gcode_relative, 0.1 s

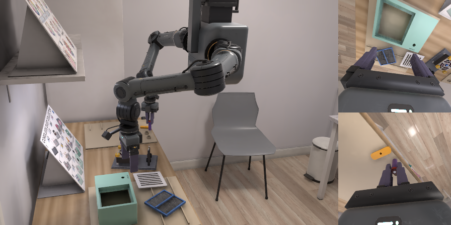R 241 -340 890, 0 0 -100, -88 48 0, 17. L 455 370 1038, 0 0 -100, 17 -98 0, 94. Base. Camera 582 1425 1653, -24 -90 -36, -97 24 2

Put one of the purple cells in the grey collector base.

T1 G91 G1 X2.8 Y13.9 Z11.6 A0.0 B0.0 C0.0 S0.0
